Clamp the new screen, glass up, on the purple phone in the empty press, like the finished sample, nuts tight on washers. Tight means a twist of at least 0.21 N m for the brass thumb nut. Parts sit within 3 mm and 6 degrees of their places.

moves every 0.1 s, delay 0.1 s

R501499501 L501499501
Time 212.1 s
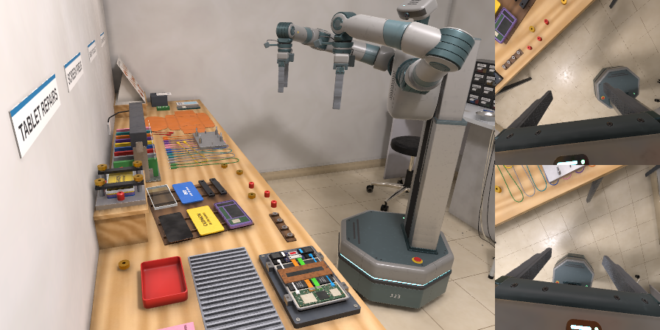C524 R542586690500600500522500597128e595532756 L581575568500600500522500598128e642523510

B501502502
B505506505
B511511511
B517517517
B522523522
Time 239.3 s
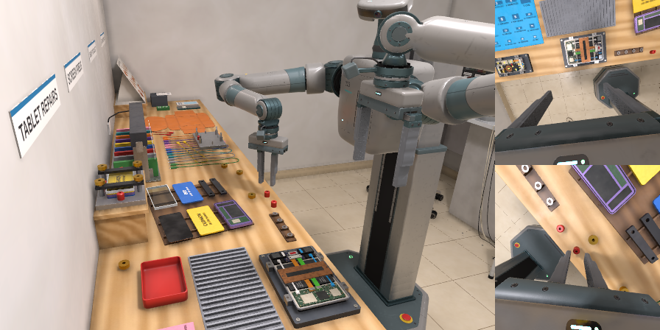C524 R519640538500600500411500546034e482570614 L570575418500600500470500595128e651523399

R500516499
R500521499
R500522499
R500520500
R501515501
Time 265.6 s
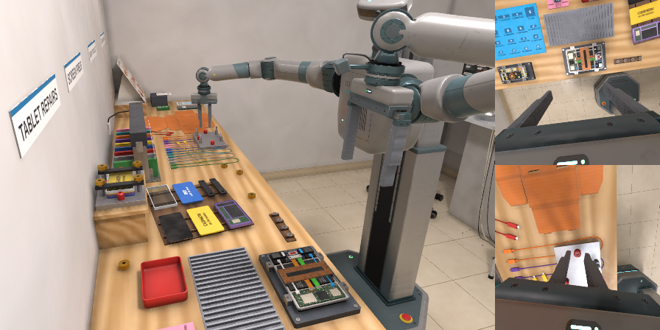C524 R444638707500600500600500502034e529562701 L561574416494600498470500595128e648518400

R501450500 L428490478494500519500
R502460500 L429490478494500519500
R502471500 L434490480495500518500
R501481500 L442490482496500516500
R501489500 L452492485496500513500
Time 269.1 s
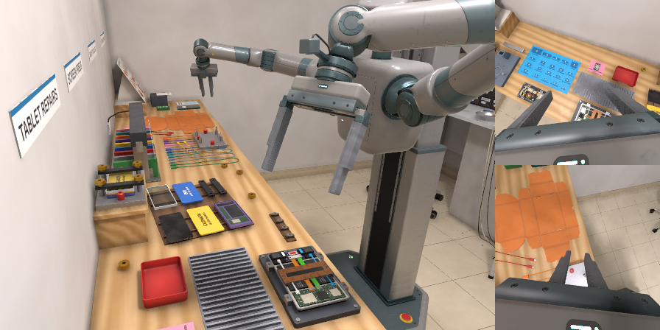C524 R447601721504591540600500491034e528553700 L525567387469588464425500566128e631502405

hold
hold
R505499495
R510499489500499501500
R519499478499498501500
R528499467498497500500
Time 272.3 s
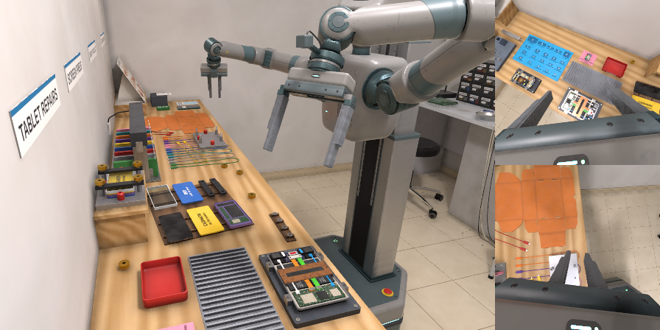C524 R457601715498594534600500506034e528556738 L527567414471588462421500561128e632502440

L501499501 B495434515
B495432516
R501500501 B495430517
B495428518
B495427518
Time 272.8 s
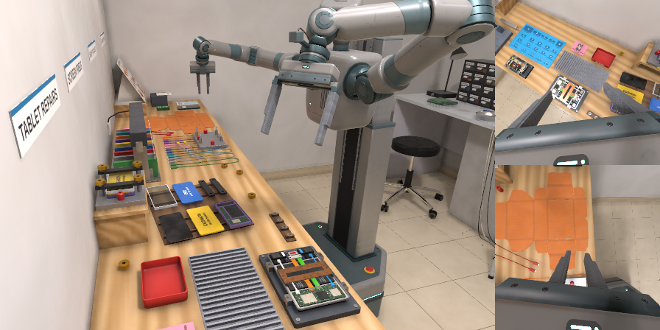C524 R439602739496594534599500512034e509556767 L527567444473588460417500556128e630502475

B495427518
B494427518
B494427517
B495428517
B495430517
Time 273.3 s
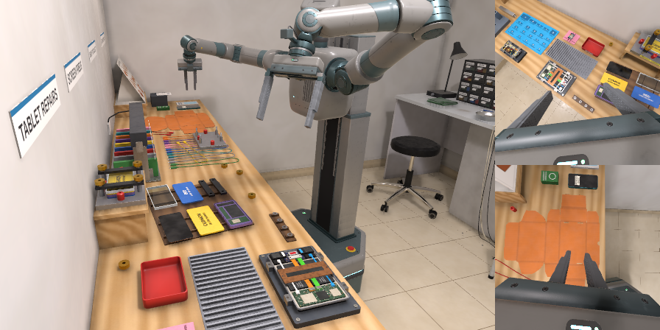C524 R416602768493594533598500519034e485556797 L525567479476588458414500550128e626502514

B495433517
B496436515
B496439515
B496442514
B496447513
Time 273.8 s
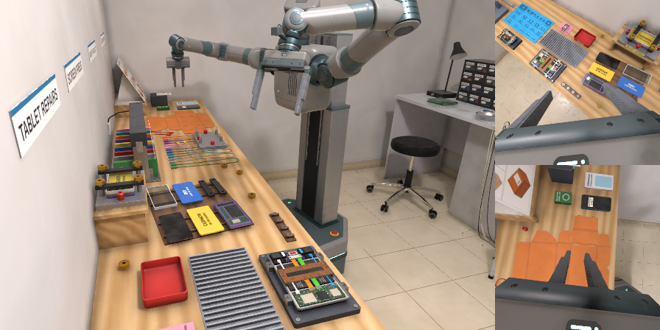C524 R395602789492594533597500525034e462556823 L521567508479588457411500545128e620502549

B496452511
B496457510
B497462509
B498468508
B498474507
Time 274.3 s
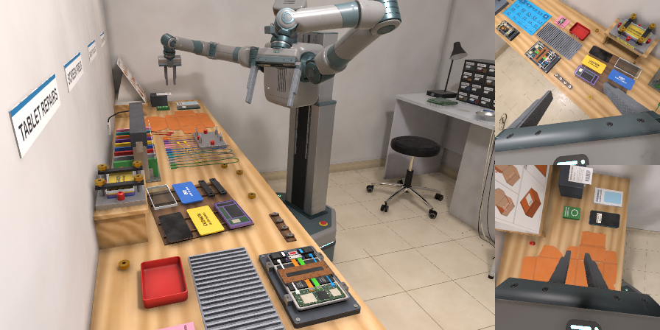C524 R380602803490594532596500529034e445556841 L517567527481588456409500541128e614502574

B498480505
B499486503
B499493502
hold
hold
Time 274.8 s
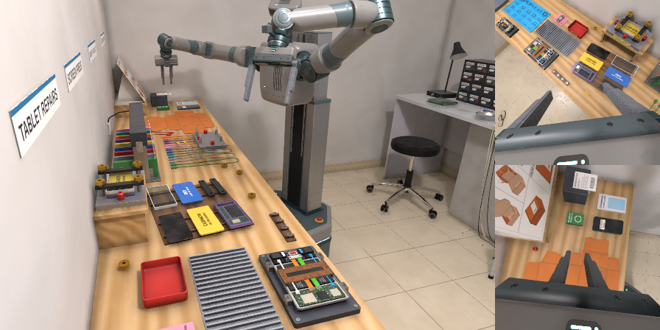C524 R375602808490594532595500530034e438556847 L516567534481588456408501540128e612502583

hold
hold
hold
hold
hold
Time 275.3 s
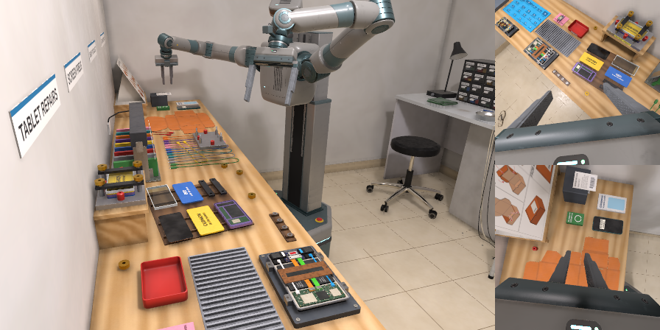C524 R375602807490594532595500530034e438556847 L516567533481588456408500540128e612502583

hold
R497501498
R491505496
R480510493
R470516489
R460521485
R452526481
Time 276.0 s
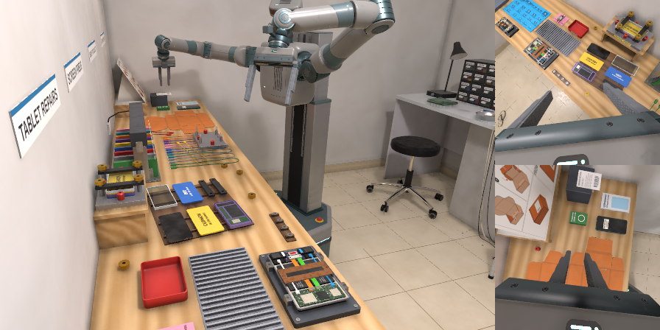C524 R370604805490594532595500530034e435556844 L516567533481588456408500540128e612502583

R447528480
R445530479
R444531479500500501500
R444531479
R448533480e468507451
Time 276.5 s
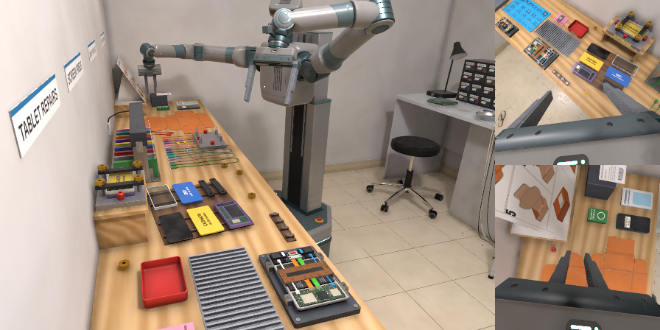C524 R350616798491594532595499530034e422558830 L516567533481588456408500540128e612502583

R454535482
R463536486
R473536490
R483533494
R491530497
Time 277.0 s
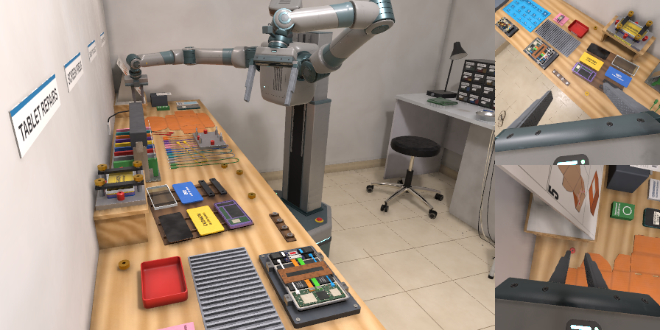C524 R333630791491594532595499530034e412561812 L516567533481588456408500540128e612502583

R496523499
R499516499
R500509499
hold
R501501500
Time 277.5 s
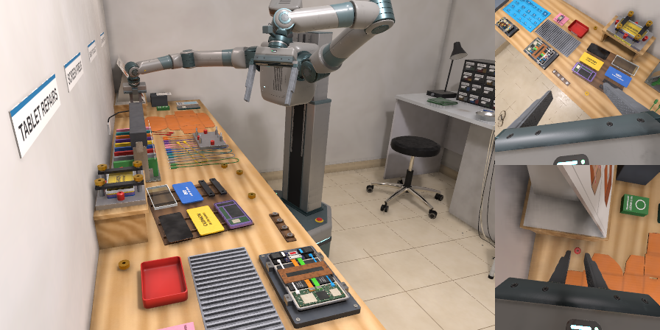C524 R330639790490594532595500530034e411565809 L516567533481588456408500540128e612502583

hold
hold
R500503504
R499507507
R498514511
R498520512499500500500
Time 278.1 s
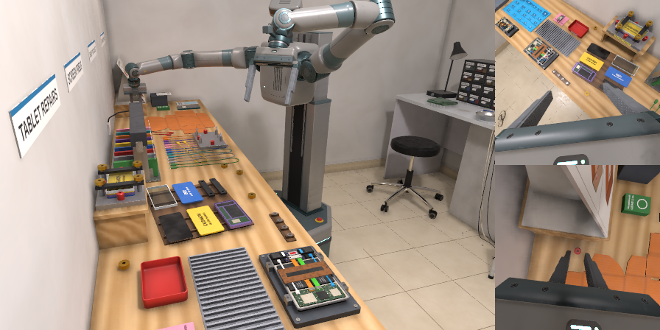C524 R330641790490594532595500530034e411566809 L516567533481588456408500540128e612502583

R499522509
R499521505
R500515502
R501511501
hold
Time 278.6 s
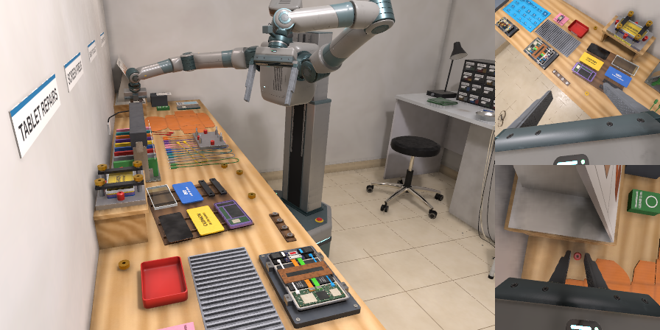C524 R329648793490594532595500530034e411569809 L516567533481588456408500540128e612502583

hold
hold
R501499500500500500479
hold
hold
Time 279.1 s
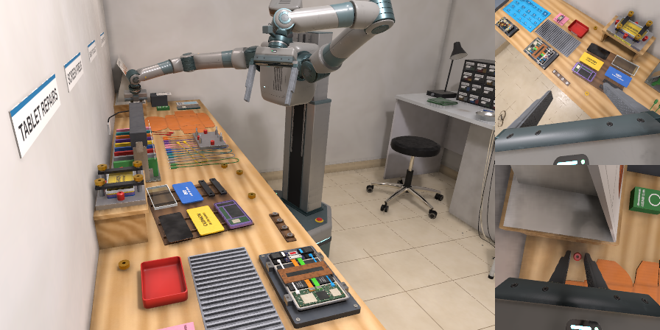C524 R329650793490594532595500530029e411570809 L516567533481588456408500540128e612502583

hold
hold
R501499500500500500492
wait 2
R501492500
R501484500
R503469499
R506457496
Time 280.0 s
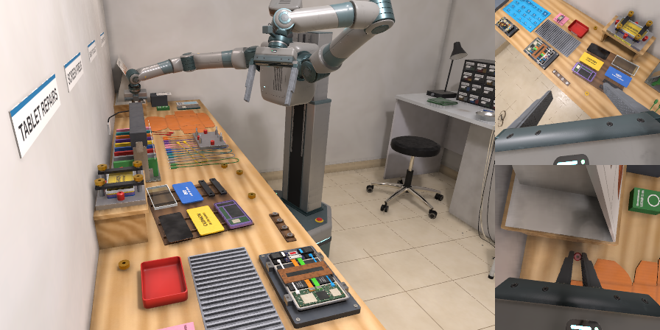C524 R329649793490594532595500530018e411569809 L516567533481588456408500540128e612502583

R515448489
R525446480
R537452471
R546461464
R552473459
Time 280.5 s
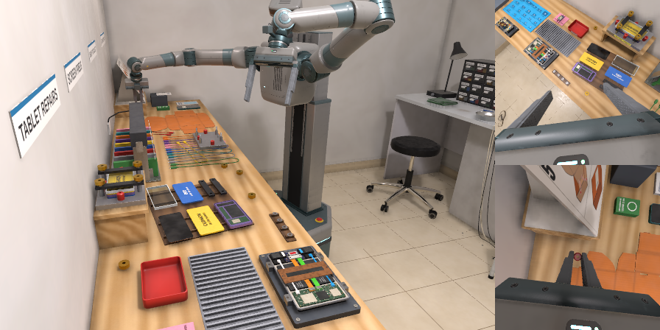C524 R335631788489594532595501530018e413562814 L516567533481588456408500540128e612502583

R556482456
R558490454e500496501
R559495454
R559498453
R559499453
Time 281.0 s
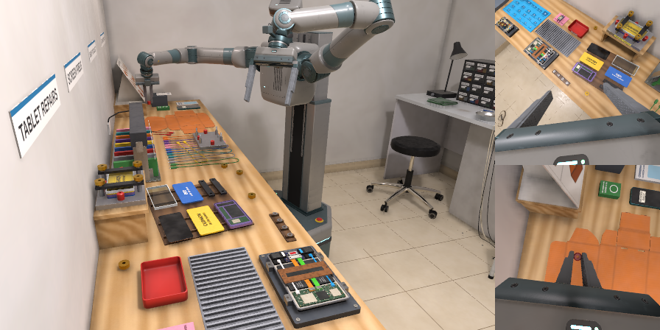C524 R356623771489594532595501530018e415560818 L516567533481588456408500540128e612502583

R559499453
R559500453
R560500453e488497475 Le498500499
R559501453e486486471 Le498500499
R559500453e485480466 Le498500499
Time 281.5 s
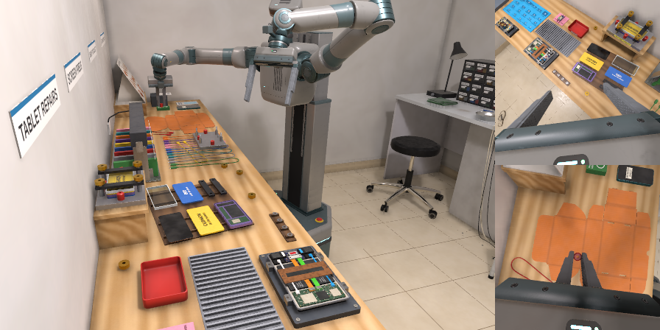C524 R376623755489594532595501530018e412560813 L516567533481588456408500540128e612502584

R559500453e485475462
R560500453e484482455
R560500453e485479451
R559499453e486479446
R559500454
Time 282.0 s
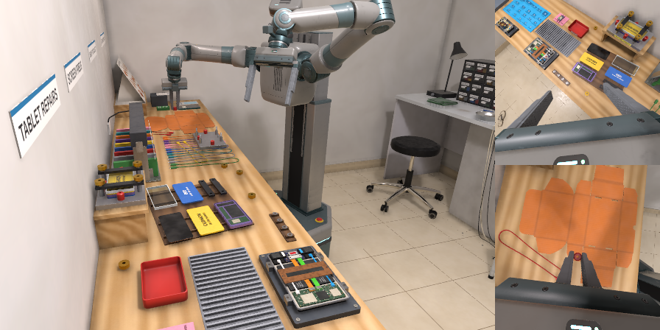C524 R402623735489594532595501530018e407552798 L516567533481588456408500540128e612502583

R559499454
R559499454
R559500454
R558500454e496497430
R558500454
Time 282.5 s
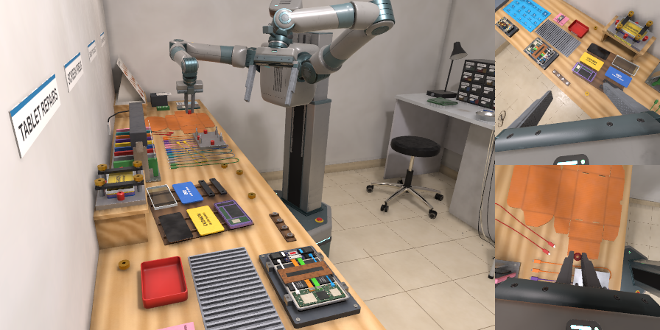C524 R422623718489594532595500530018e403548774 L517567533481588456408500540128e612503584

R558499454
R558500455
R557501456
R554507458
R548515462e516510438
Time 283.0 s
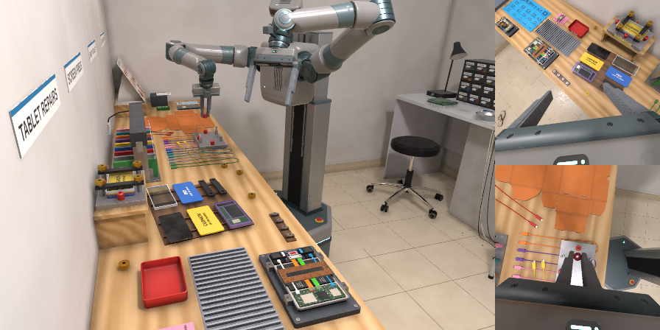C524 R447623698490594532595500530018e405548744 L517567533481588456408500540128e612502583

R536526472
R523534483
R512536492
R506533498
R502525500
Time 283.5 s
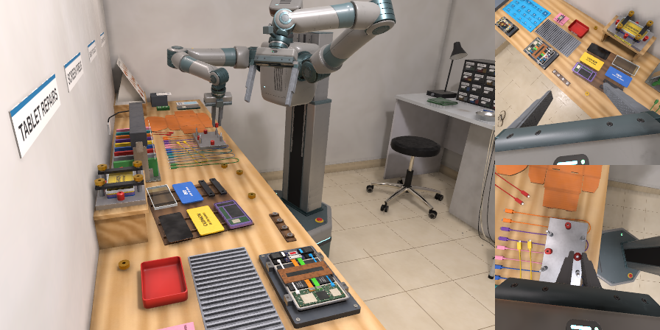C524 R461631687490594532595500530018e410555726 L517567533481588456408500540128e612502583

R501518501
R500511501
hold
hold
hold
